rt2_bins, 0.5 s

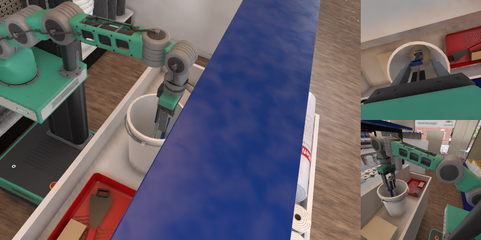R 85 636 283, 0 1 -100, 100 -1 0, 65. Camera 688 773 1019, -65 -10 -76, -36 91 19

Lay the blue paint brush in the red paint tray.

0 121 128 105 125 127 128 105
